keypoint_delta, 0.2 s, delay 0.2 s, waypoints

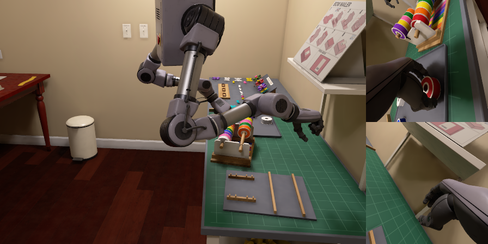R 449 453 997, 42 91 7, 82 -41 40, 30, tips 15 24 124, 22 69 125, 5 69 126, -11 40 66, -27 38 59. L 228 642 1577, 32 92 22, -57 0 82, 52, tips 15 -14 124, 24 -80 125, 5 -80 125, -11 -40 62, -27 -38 56. Base. Camera 670, 0 38 93, 100 0 0

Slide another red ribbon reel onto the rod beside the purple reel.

R501500500498501501498501500t500500501i500500500r500500499l500500500 L522432491493510465479505492t501486498i499508499m500509498r500499496l500499497 B500500500
